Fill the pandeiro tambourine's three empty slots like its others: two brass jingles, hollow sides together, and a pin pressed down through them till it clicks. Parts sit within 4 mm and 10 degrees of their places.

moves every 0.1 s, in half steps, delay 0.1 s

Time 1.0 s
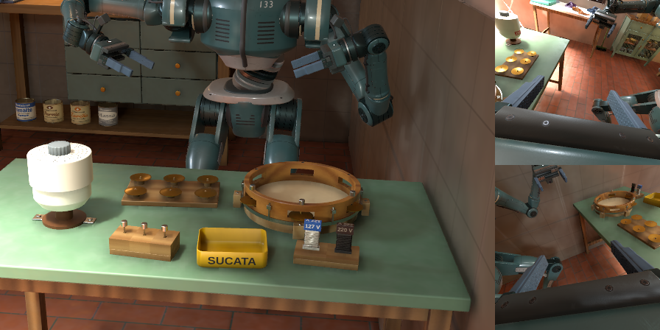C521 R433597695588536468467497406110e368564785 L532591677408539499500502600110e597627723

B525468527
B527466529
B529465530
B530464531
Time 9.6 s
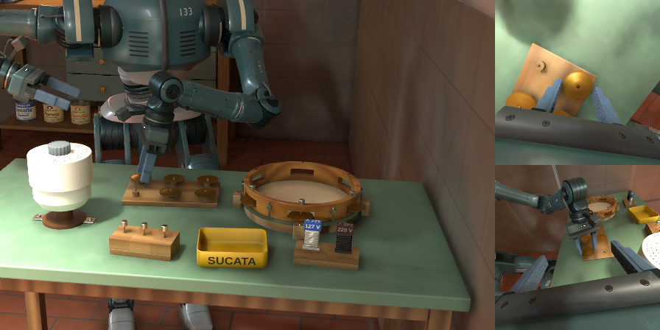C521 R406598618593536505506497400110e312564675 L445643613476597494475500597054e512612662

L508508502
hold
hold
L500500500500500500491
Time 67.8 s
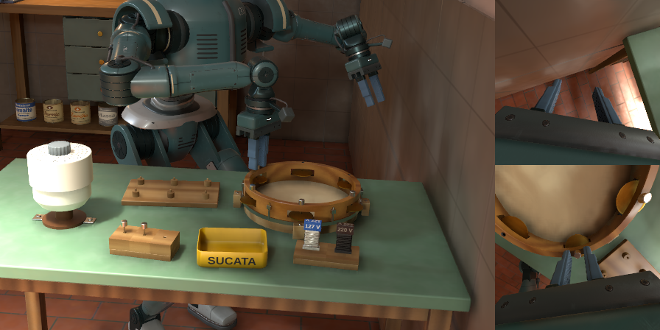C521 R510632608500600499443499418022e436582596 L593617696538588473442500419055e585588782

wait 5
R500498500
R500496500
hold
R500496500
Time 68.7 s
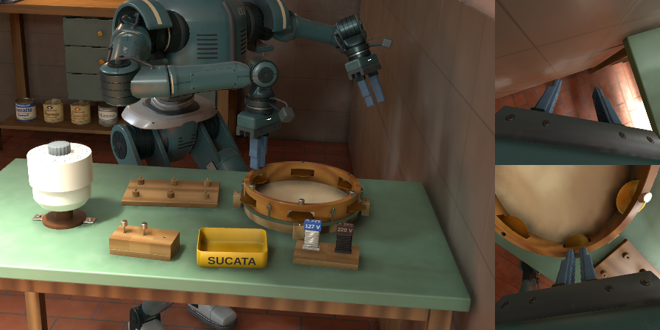C521 R510632608500600499443499418010e436581596 L593617696538588473442500419055e585588782

hold
hold
R500500500
R500502500500500500516
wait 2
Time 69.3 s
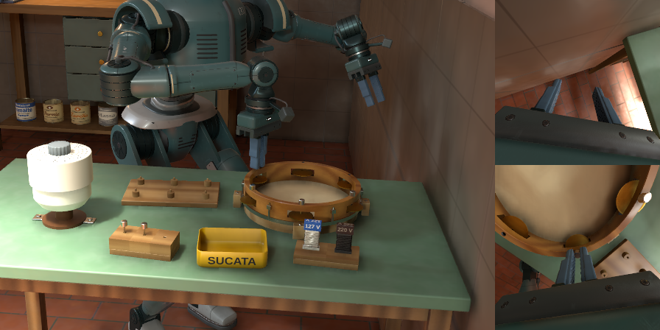C521 R510631608500600499443499418015e436581596 L593617696538588473442500419055e585588782

hold
R500498500
R500482500
R497464495500502500500
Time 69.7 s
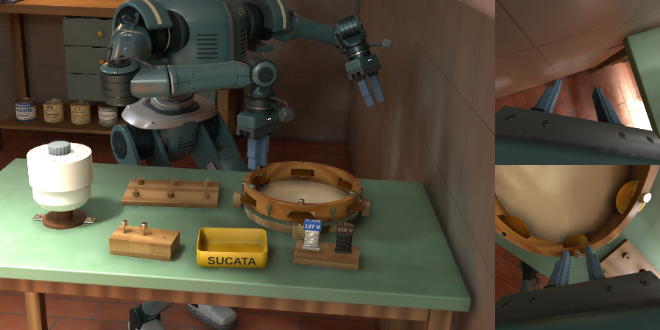C521 R510631608500600499443499418026e436581596 L593617696538588473442500419055e585588782

R482456477500510500500
R464458455500518500500
R448474433501526498500
R438494424500530500500
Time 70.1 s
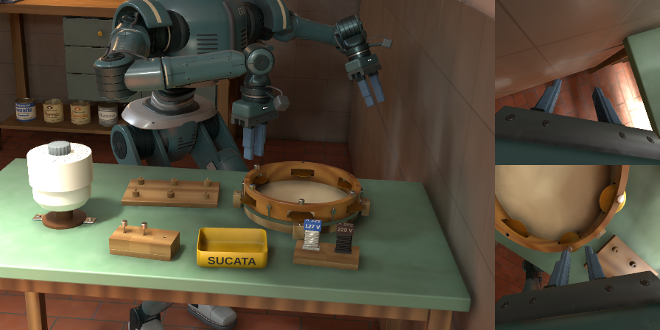C521 R506623603500600499437499422026e432578596 L593617696538588473442500419055e585588782

R434504418500532500500
R433504415500534500500e441492508
R433504415500534500500e449490509
R435504416500534500500e453492510
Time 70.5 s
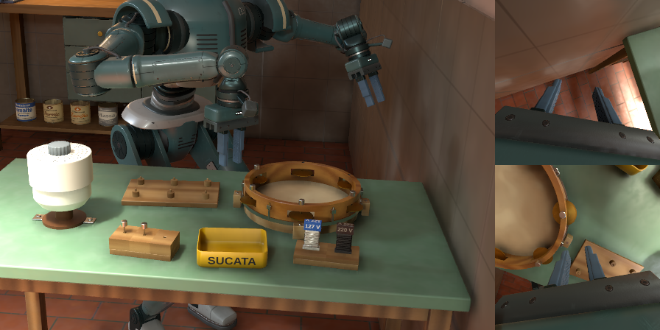C521 R493623586500600500421500439026e419577597 L593617696538588473442500419055e585588782

R434506418500532500500
R434504418500532500500
R434504418500532500500
R434504418500532500500
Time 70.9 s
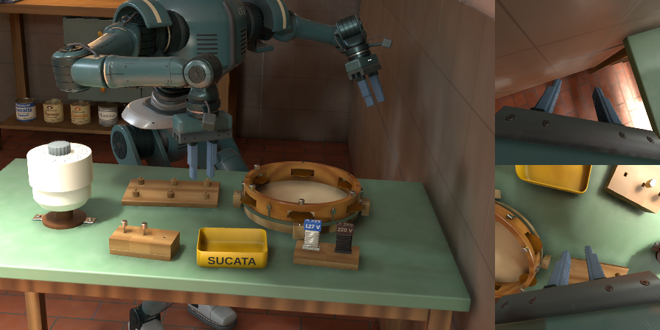C521 R480624568500600500409500459026e411576598 L593617696538588473442500419055e585588782

R436504418499532502500
R436504418499532502500
R444504427498530499500
R451502436498526499500
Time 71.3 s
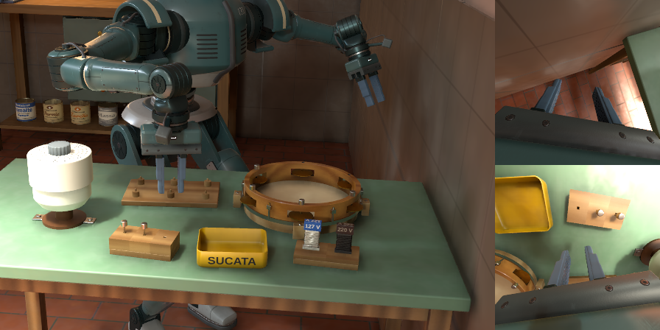C521 R466624550500600501402500482026e409575599 L593617696538588473442500419055e585588782

R460502449500522500500
R469502461500516500500
R484502478
R494500492
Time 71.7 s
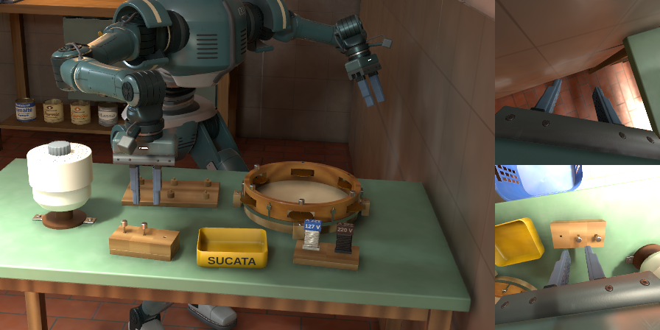C521 R457625538500600501400500499026e412575598 L593617696538588473442500419055e585588782

hold
hold
R500516500
R500532500
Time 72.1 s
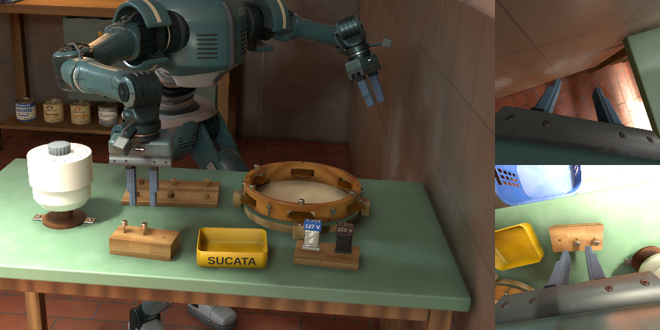C521 R456625537500600500400500499026e412575598 L593617696538588473442500419055e585588782

R500544500
R501542498
R501536498
R500526500
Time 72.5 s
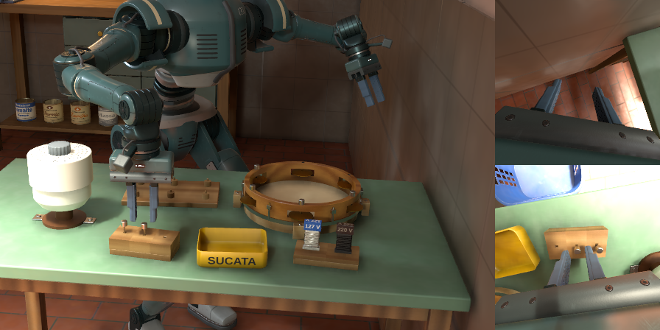C521 R456634537500600500400500499026e412578598 L593617696538588473442500419055e585588782

R500514500
hold
hold
R502500501500502500474
hold
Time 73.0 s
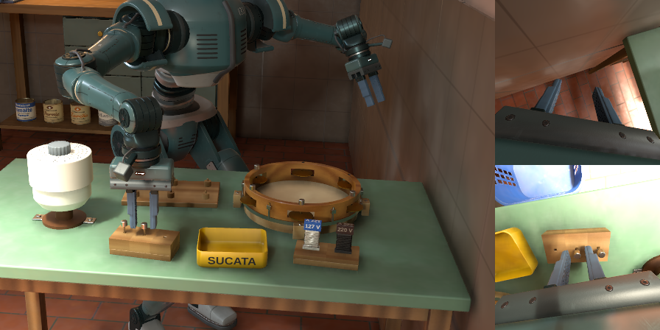C521 R456636537500600500400500500026e413579598 L593617696538588473442500419055e585588782

hold
hold
hold
hold
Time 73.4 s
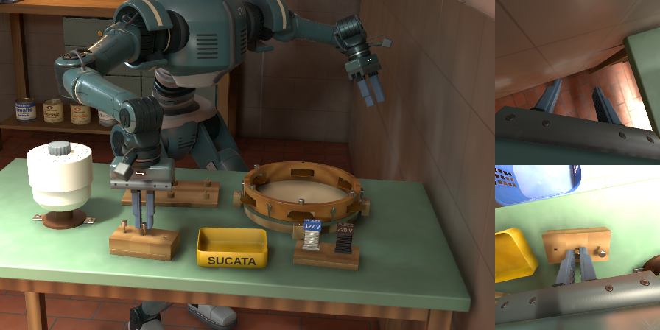C521 R456636537500600500400500500010e413579598 L593617696538588473442500419055e585588782

R500496500
R500482500
R500464500
R503446505
R511436512
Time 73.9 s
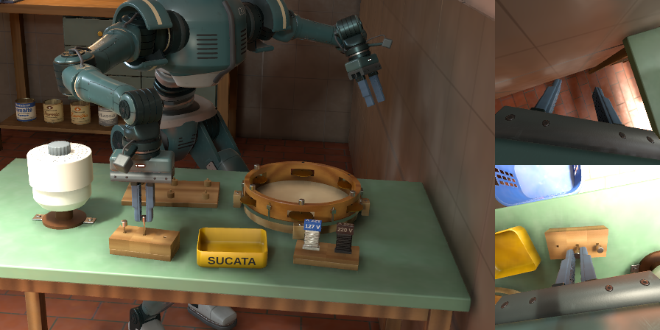C521 R457631537500600500400500500010e412578598 L593617696538588473442500419055e585588782

R532440531
R554452553
R568468568499502502500e497488501
R573478574
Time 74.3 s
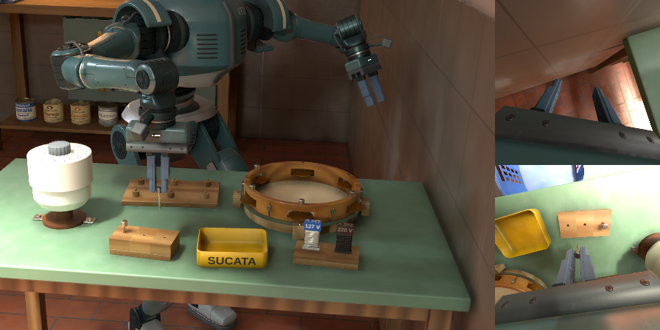C521 R465620546500600500400500500010e411574598 L593617696538588473442500419055e585588782

R574482576
R574484576503502499500
R575484574
R577484575500502500500
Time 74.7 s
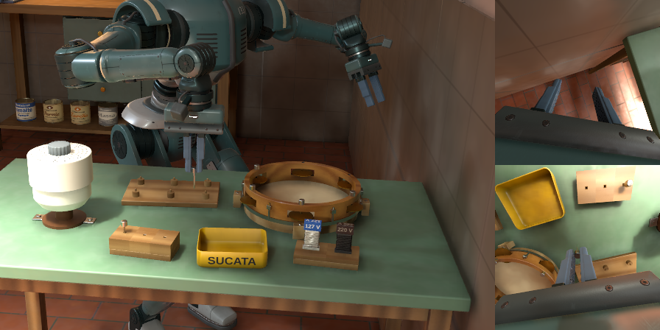C521 R480616562500600500400500502010e414573598 L593617696538588473442500419055e585588782

R575484574
R576484577500502500500
R575484574
R575482574501502498500e559488494
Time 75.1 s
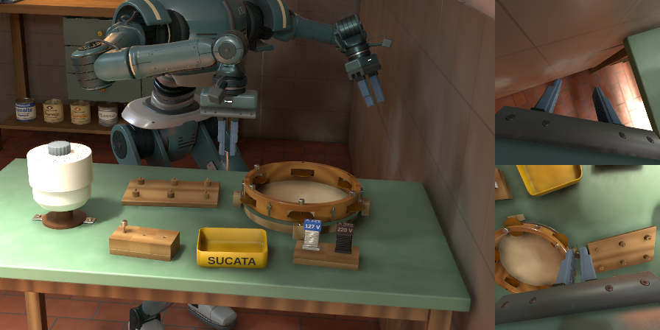C521 R496613579500600500400500503010e423573596 L593617696538588473442500419055e585588782

R575482574
R576482577500502500500e570482499
R578484578500502500500e572476504
R575484574e571476508
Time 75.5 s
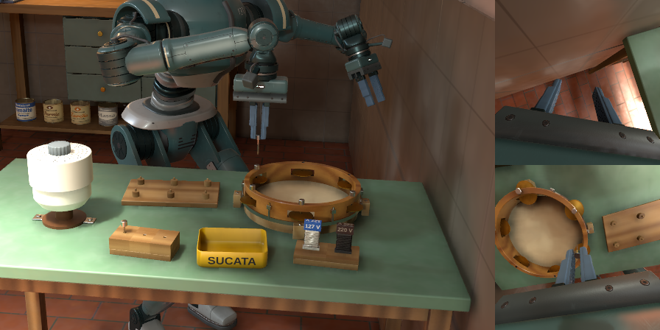C521 R512609595500600500400500505010e436571595 L593617696538588473442500419055e585588782

R575484574501502498500e578480512
R574484576e574470518
R574488576500502500500e577470523
R571498573500502500500
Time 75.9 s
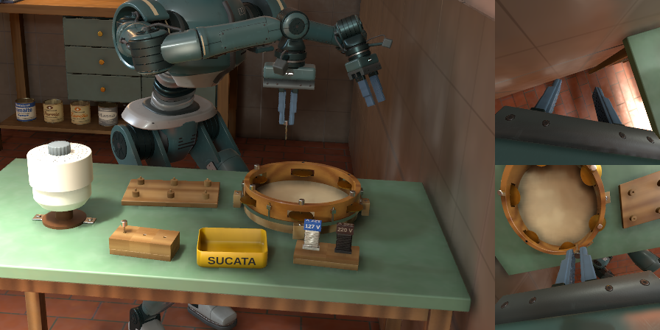C521 R527606612500600500400500506010e452565598 L593617696538588473442500419055e585588782

R556528554
R534556532
R515558513
R503544503
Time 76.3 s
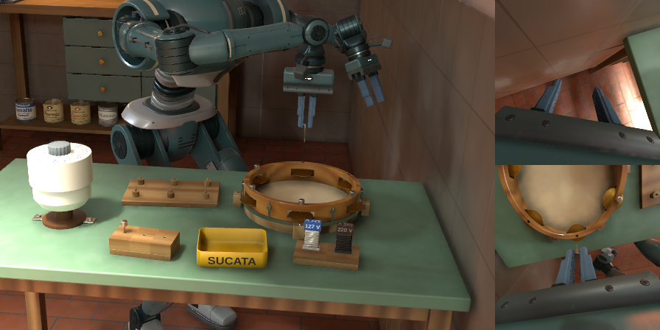C521 R537613622500600500400500507010e465566603 L593617696538588473442500419055e585588782

R500522500
R498508499
hold
R500500500
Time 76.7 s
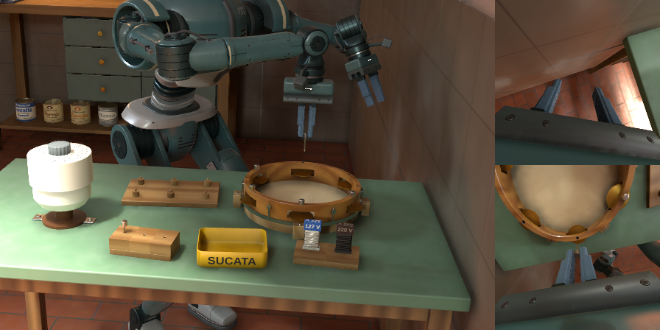C521 R537617622500600500400500507010e465569602 L593617696538588473442500419055e585588782

R500502500
R499510497499502502500
R498522493
R500526494497500501500
R499524497
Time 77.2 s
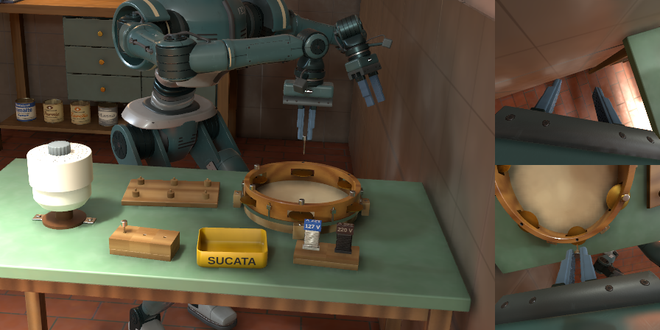C521 R537619622499600500400499508010e465570602 L593617696538588473442500419055e585588782

R500518500
R500514500
R500512500
R500512500
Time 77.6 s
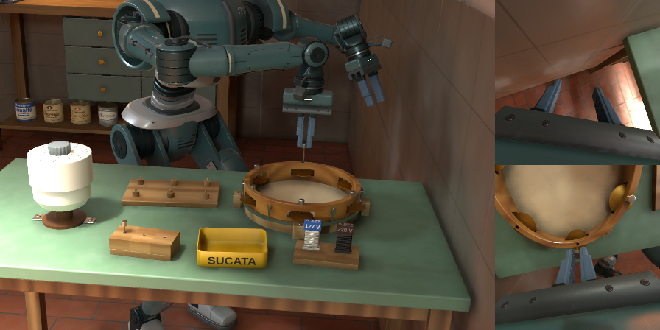C521 R537623621499600499400499507010e465572602 L593617696538588473442500419055e585588782

hold
hold
hold
R500510500
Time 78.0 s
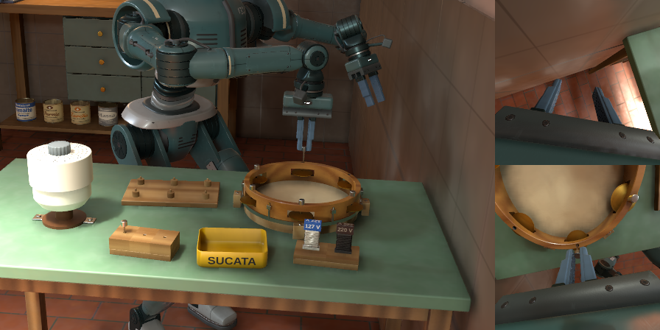C521 R537625621499600499400499507010e465572602 L593617696538588473442500419055e585588782

R500520500
R500526500
R498524499500500500510
R497520501
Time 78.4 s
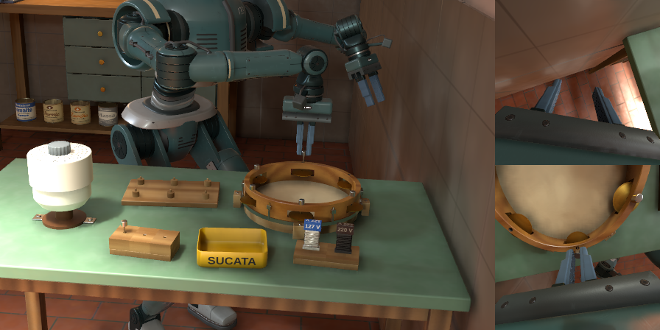C521 R537628621499600499400499507011e465574602 L593617696538588473442500419055e585588782

hold
hold
R502496501
R503488499
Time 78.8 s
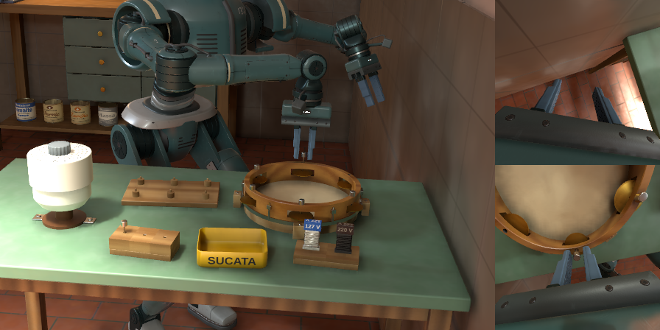C521 R537630622499600499400499507020e465575602 L593617696538588473442500419055e585588782

R500478500
R500474500
R502478501
R503488499
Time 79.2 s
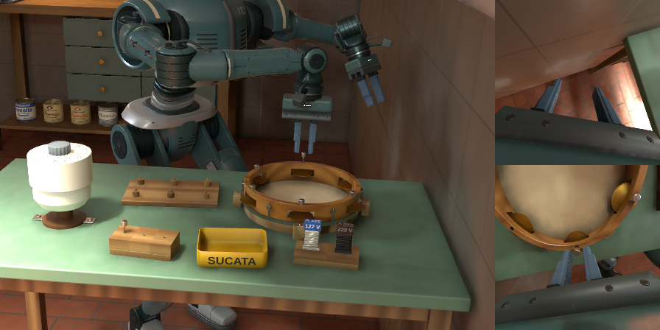C521 R537626621499600499400499507020e465573602 L593617696538588473442500419055e585588782

hold
hold
R500500500500500500480
hold
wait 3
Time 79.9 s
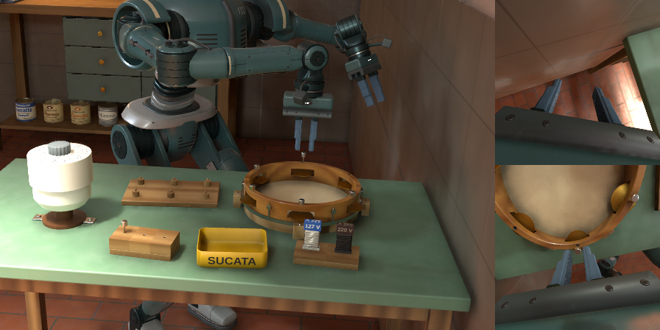C521 R537625621499600499400499507020e465572602 L593617696538588473442500419055e585588782

hold
hold
hold
hold
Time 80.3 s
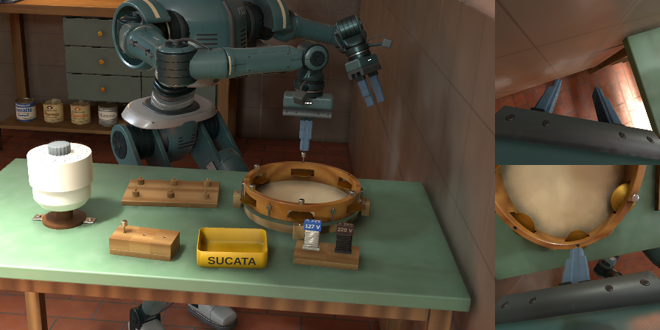C521 R537625621499600499400499507000e465572602 L593617696538588473442500419055e585588782

R500508500
R498518499
R497524501
R497524501
R497532501
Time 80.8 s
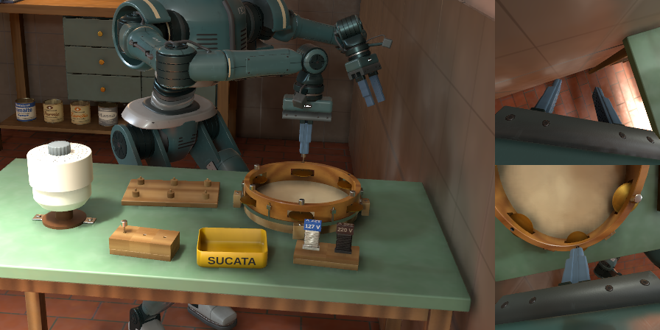C521 R537627621500600499400500507000e465573602 L593617696538588473442500419055e585588782

R497540501
R497534501
R497530501
hold
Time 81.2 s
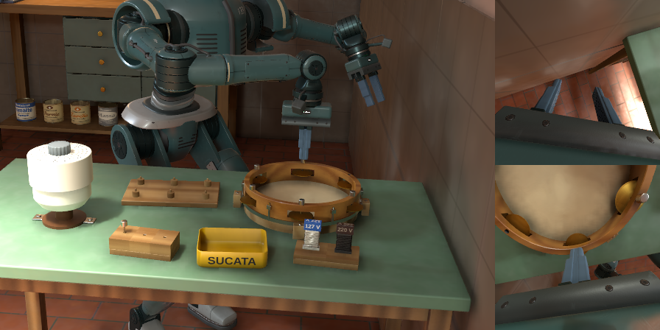C521 R537630621500600498400500507000e464575602 L593617696538588473442500419055e585588782

hold
R499524502
R499518502
R499512502
R499506502
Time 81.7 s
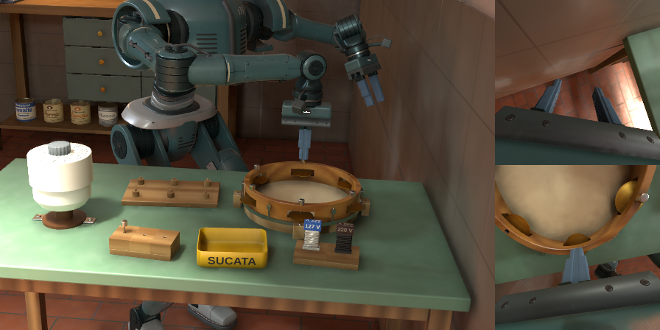C521 R537630621500600498400500507000e465575602 L593617696538588473442500419055e585588782

hold
hold
R499502502
R499498502502500501522
hold
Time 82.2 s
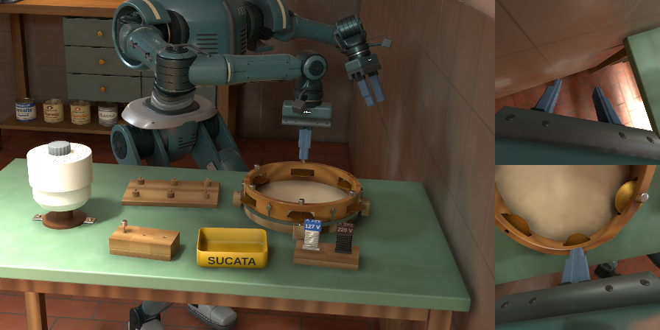C521 R537630621499600499400499507000e465575602 L593617696538588473442500419055e585588782

hold
R501498498
hold
hold
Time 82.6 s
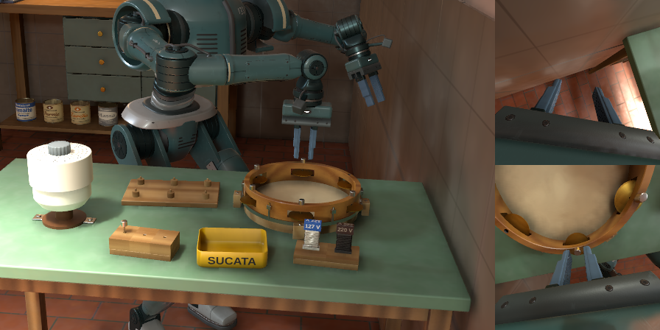C521 R537630621499600499400499507022e465575602 L593617696538588473442500419055e585588782

R502502501
R501508503
R499514502
hold
R500504500
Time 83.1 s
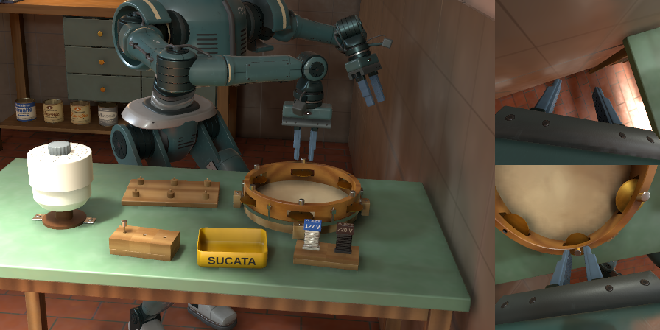C521 R537631622499600499400499507022e465576603 L593617696538588473442500419055e585588782

R500502500
R500502500500500500478
hold
hold
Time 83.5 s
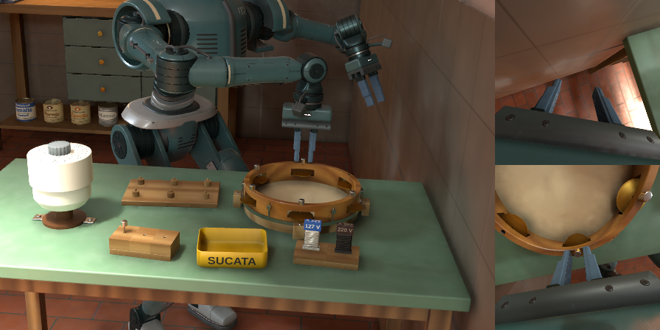C521 R537632622499600499400499507016e465576603 L593617696538588473442500419055e585588782

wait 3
R500498500
R500496500
R500494500
hold
